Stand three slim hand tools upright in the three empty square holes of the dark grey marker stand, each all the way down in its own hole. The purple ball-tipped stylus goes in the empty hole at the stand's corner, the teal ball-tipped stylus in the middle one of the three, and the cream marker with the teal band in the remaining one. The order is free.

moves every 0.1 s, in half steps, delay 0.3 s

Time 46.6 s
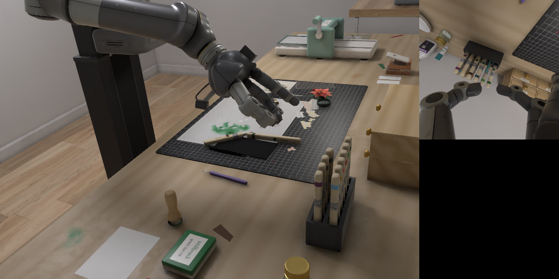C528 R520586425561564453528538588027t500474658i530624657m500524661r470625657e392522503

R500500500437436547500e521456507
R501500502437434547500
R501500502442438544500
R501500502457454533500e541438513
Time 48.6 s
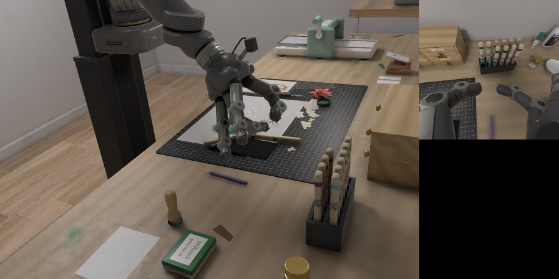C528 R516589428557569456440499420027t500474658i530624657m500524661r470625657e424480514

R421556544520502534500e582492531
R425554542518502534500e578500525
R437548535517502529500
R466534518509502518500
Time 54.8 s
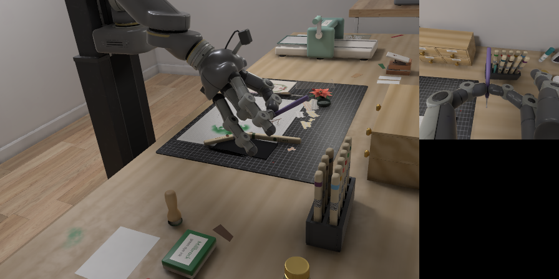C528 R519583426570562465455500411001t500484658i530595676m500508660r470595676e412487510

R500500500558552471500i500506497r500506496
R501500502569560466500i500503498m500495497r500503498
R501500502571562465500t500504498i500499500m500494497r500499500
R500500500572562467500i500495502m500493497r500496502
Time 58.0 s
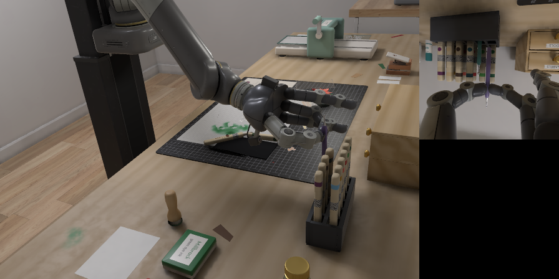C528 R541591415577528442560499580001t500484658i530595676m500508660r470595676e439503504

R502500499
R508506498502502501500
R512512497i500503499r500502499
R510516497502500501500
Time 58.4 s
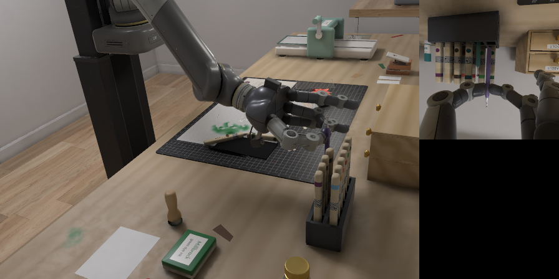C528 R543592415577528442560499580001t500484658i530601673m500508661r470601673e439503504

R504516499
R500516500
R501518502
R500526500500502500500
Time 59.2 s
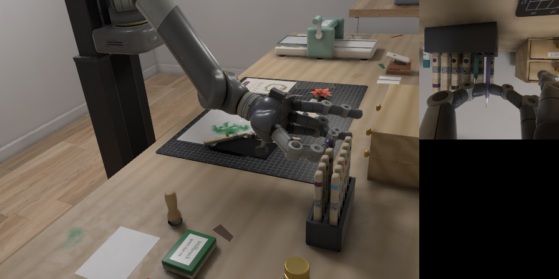C528 R544599414576529442561499579001t500484658i530606671m500508661r470606671e442508503

R500518500
R500506500
hold
hold
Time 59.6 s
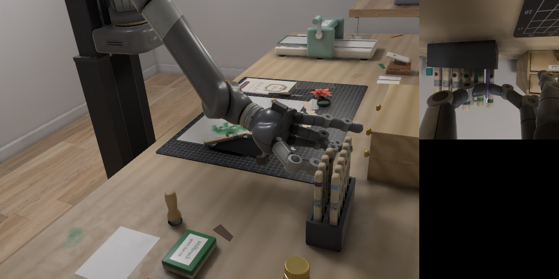C528 R544607414574531440563498577001t500484658i530606671m500508661r470606671e445512502

Rt500502499m500497498
Rt500501500m500499500
Rt500499500m500501500
Rt500497500m500503500
Rt500496500m500504500
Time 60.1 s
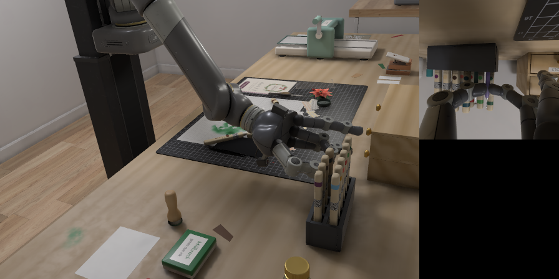C528 R544607414573532440564499577001t500484658i530606671m500508661r470606671e445513502

Rt500491500i500507496m500512500r500507496
Rt500490500i500512491m500514499r500513491
Rt500494500i500513491r500514490
Ri500510492m500506500r500512491
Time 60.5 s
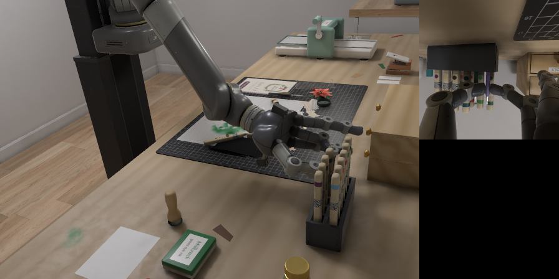C528 R544607414573532440564499577006t500482658i530606671m500511661r470606671e445513502

Ri500510492r500508494
hold
Rr500502498
R499500502
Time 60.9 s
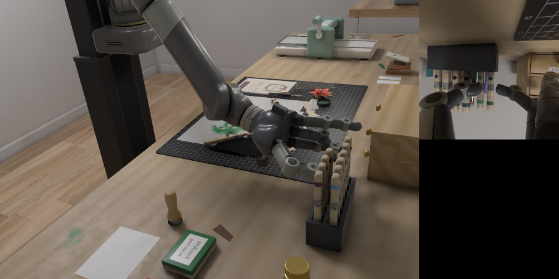C528 R544607414573532440564499577026t500474658i530617663m500524660r470620661e445513502

R488498510i500503497e487494498
R476496517r500503497e477484498
R473494520
R474488524501500502500
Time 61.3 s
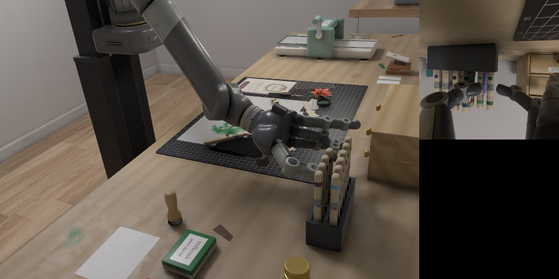C528 R544607414573532440564499577027t500474658i530622659m500524660r470622659e445513502

R465468529508500512500
R457444533517500522500
R457432537520498527500
R455434538522498527500
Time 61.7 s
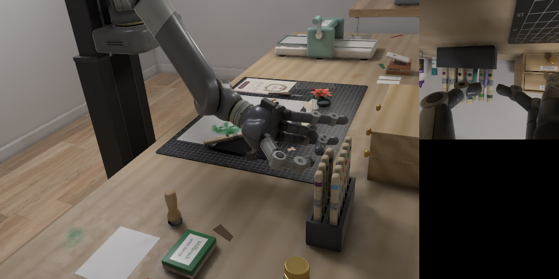C528 R538606420573534440564499577027t500474658i530622659m500524660r470622659e441508503

R454436536522500527500
R457440531520500526500
R476464519511500518500
R493488504
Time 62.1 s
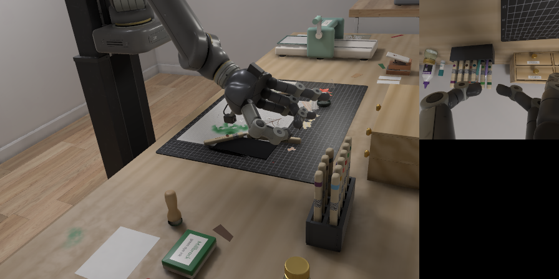C528 R528592428565555447564499577027t500474658i530622659m500524660r470622659e437485512

hold
hold
hold
hold
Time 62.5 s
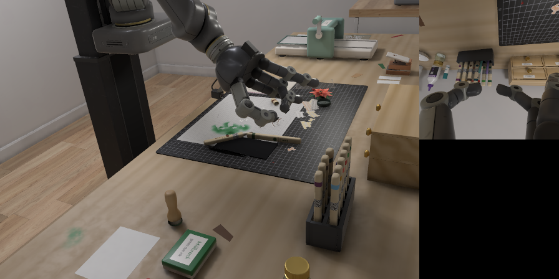C528 R523586431559564451564500577027t500474658i530622659m500524660r470622659e432475518

hold
hold
hold
hold
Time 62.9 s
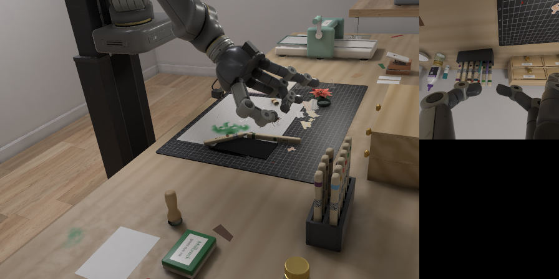C528 R523586431559564451564500577027t500474658i530622659m500524660r470622659e431475518

hold
hold
hold
hold
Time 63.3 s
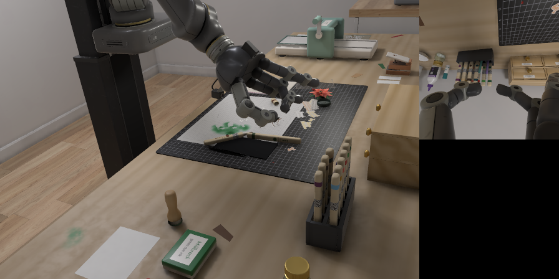C528 R523586431559564451564500577027t500474658i530622659m500524660r470622659e431475518

hold
hold
hold
hold
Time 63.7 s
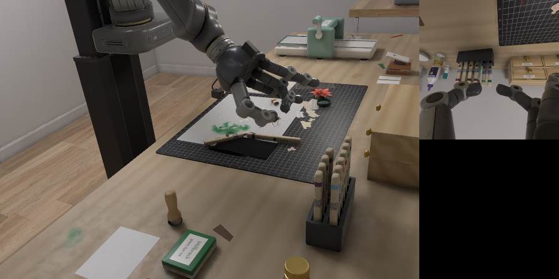C528 R523586431559564451564500577027t500474658i530622659m500524660r470622659e431475518

done
